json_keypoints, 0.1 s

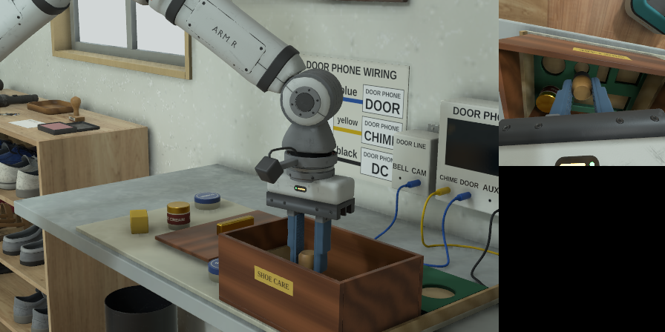R 565 -402 103, 0 0 -100, -55 84 0, 27. Base. Camera 138 -1320 479, 34 91 -24, 94 -35 0
{"arm": {"points": [564.9, -402.7, 222.8, 577.4, -421.8, 102.7, 551.8, -382.7, 102.9]}, "base": [0.0, 0.0, 0.000]}

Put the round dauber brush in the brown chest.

{"arm": {"points": [563.9, -402.2, 193.5, 569.3, -410.3, 73.5, 558.3, -393.5, 73.6]}}
